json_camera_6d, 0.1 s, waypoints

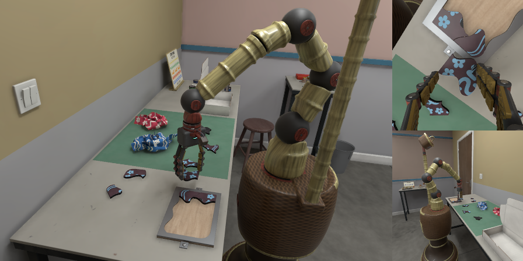R -24 149 1020, -5 89 45, -84 21 -50, 78. Base. Camera 653, 5 -90 -43
{"arm": {"position": [-0.024, 0.149, 1.020], "rotation": [0.540, 0.401, -0.740, -0.840, 0.208, -0.500], "gripper": 0.078}, "base": [0.000, 0.000, 0.000]}

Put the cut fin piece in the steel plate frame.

{"arm": {"position": [-0.011, 0.169, 0.986], "rotation": [0.535, 0.395, -0.747, -0.843, 0.193, -0.502], "gripper": 0.076}, "base": [0.000, -0.001, 0.000]}
